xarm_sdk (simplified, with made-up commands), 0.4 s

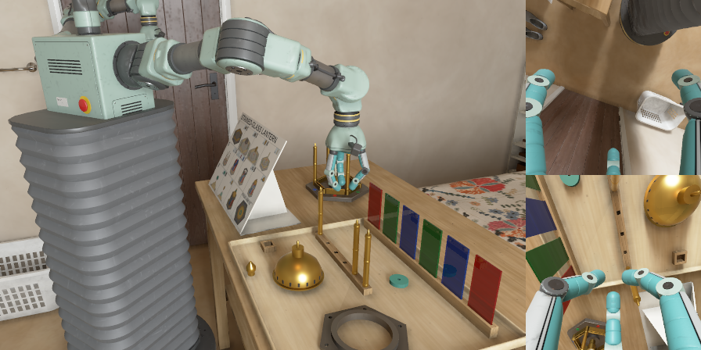R 188 -684 977, 0 1 -100, -14 99 1, 24, tips 0 -20 147, 17 10 147, -18 10 147. L 410 189 1204, 0 0 -100, -98 -22 0, 142, tips 0 82 147, 71 -41 147, -71 -41 147. Base. Camera -714 -1067 1371, 77 53 -35, 56 -83 -4
right.set_servo_cartesian([188.4, -683.9, 976.7, 179.5, 0.2, -171.8])
right.set_gripper_position(146)
right.move_thumb(0.0, -19.9, 146.5)
right.move_index(17.3, 10.4, 146.7)
right.move_middle(-17.8, 10.2, 146.7)
left.set_servo_cartesian([409.6, 188.7, 1204.2, 179.9, 0.0, -77.5])
left.set_gripper_position(850)
left.move_thumb(0.0, 82.0, 146.6)
left.move_index(71.1, -41.0, 146.5)
left.move_middle(-71.1, -41.0, 146.5)
base.move(0.0, 0.0, 0.0)

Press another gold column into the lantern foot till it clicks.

right.set_servo_cartesian([96.5, -751.5, 971.4, 179.9, 0.2, -171.8])
right.set_gripper_position(145)
right.move_thumb(0.0, -20.1, 146.6)
right.move_index(17.6, 10.6, 146.3)
right.move_middle(-17.4, 10.6, 146.7)
base.move(0.1, 0.1, 0.0)
